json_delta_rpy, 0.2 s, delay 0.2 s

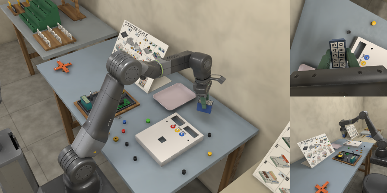R 693 -88 160, 10 -19 -98, -87 -49 0, 37. Base. Camera -113 -708 1050, 45 61 -65, 80 -60 -1

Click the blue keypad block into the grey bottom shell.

{"arm": {"position": {"x": -40.1, "y": 39.9, "z": 0.3}, "rotation": {"roll": 0.1, "pitch": 0.3, "yaw": -3.5}, "grip": 0.25}}
